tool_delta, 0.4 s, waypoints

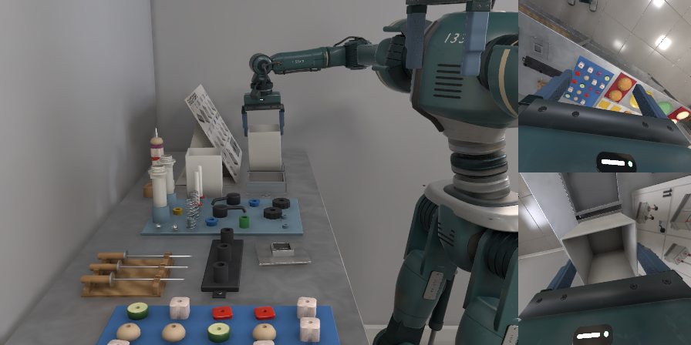R 14 318 1594, 5 100 6, -100 4 1, 100. L 234 47 684, 0 100 0, 28 0 -96, 110. Base. Camera 1341, 0 27 96, 100 0 0

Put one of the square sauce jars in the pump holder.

R495495507495505500494 B500500500
